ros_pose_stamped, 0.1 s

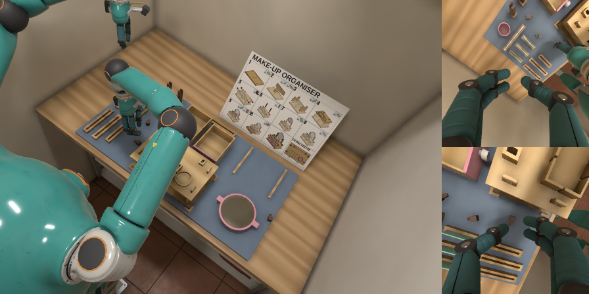R 453 44 121, -1 -25 -97, -90 -42 12, 22, tips 0 -19 144, 12 20 145, -12 20 146. L 580 202 325, 0 1 -100, -78 -63 0, 16, tips 0 17 145, 12 -16 146, -12 -16 146. Base. Camera 21 -417 1020, 52 17 -84, 55 -81 17
right_pose: {position: {x: 0.4529, y: 0.0437, z: 0.1209}, orientation: {x: 0.841, y: -0.527, z: 0.063, w: 0.108}}
right_gripper: {position: 0.0217}
right_thumb: {thumb_x: 0.0000, thumb_y: -0.0186, thumb_z: 0.1441}
right_index: {index_x: 0.0115, index_y: 0.0200, index_z: 0.1455}
right_middle: {middle_x: -0.0115, middle_y: 0.0203, middle_z: 0.1456}
left_pose: {position: {x: 0.5805, y: 0.2017, z: 0.3251}, orientation: {x: -0.903, y: 0.430, z: 0.002, w: 0.003}}
left_gripper: {position: 0.0162}
left_thumb: {thumb_x: 0.0000, thumb_y: 0.0173, thumb_z: 0.1451}
left_index: {index_x: 0.0115, index_y: -0.0157, index_z: 0.1464}
left_middle: {middle_x: -0.0115, middle_y: -0.0162, middle_z: 0.1463}
base: {forward: 0.0000, left: 0.0000, turn_left: 0.000}

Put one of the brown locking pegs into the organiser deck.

right_pose: {position: {x: 0.4541, y: 0.0487, z: 0.0802}, orientation: {x: 0.844, y: -0.521, z: 0.066, w: 0.110}}
right_gripper: {position: 0.0199}
right_thumb: {thumb_x: 0.0000, thumb_y: -0.0168, thumb_z: 0.1444}
right_index: {index_x: 0.0115, index_y: 0.0175, index_z: 0.1454}
right_middle: {middle_x: -0.0115, middle_y: 0.0178, middle_z: 0.1455}
left_pose: {position: {x: 0.5802, y: 0.2010, z: 0.3252}, orientation: {x: -0.903, y: 0.430, z: 0.002, w: 0.003}}
left_gripper: {position: 0.0163}
left_thumb: {thumb_x: 0.0000, thumb_y: 0.0165, thumb_z: 0.1450}
left_index: {index_x: 0.0115, index_y: -0.0154, index_z: 0.1463}
left_middle: {middle_x: -0.0115, middle_y: -0.0163, middle_z: 0.1462}
base: {forward: 0.0000, left: -0.0001, turn_left: 0.000}
